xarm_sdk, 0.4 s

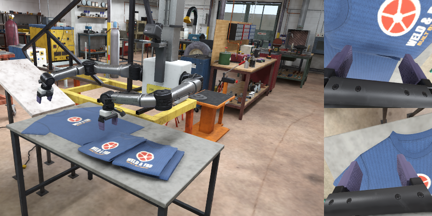R 443 -748 150, -2 -34 -94, -100 9 -1, 70. L 491 -115 136, 0 0 -100, 100 -9 0, 94. Base. Camera 1614 827 762, -84 -44 -32, -48 87 7
right.set_servo_cartesian([442.8, -748.2, 149.7, -179.6, -19.9, -95.3])
right.set_gripper_position(633)
left.set_servo_cartesian([490.9, -114.6, 136.3, -179.7, 0.0, 84.6])
left.set_gripper_position(850)
base.move(0.0, 0.0, 0.0)

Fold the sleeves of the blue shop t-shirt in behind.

right.set_servo_cartesian([442.9, -748.2, 149.8, -179.6, -19.9, -95.3])
left.set_servo_cartesian([488.5, -152.3, 124.9, -180.2, 0.0, 84.1])
base.move(0.0, 0.1, 0.0)
